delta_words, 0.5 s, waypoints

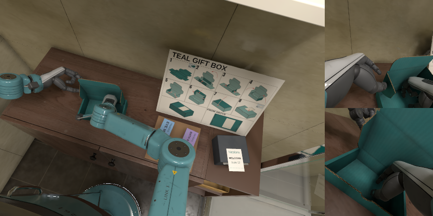R -169 780 349, -11 99 1, 14 1 99, 11, tips 15 28 124, 15 64 125, 6 44 74. L -276 676 409, 76 64 -10, -13 0 -99, 14, tips 13 -26 124, 15 -69 126, 6 -43 74. Base. Camera 797, 8 90 43, 100 -8 0

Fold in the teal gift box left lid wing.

R right 1 down 11 near 2 tipnear 1 open 7t501499500i499511502m500500501 L right 28 down 1 away 4 tipaway 0 open 2t503502501i500501500m500500500 B500500500
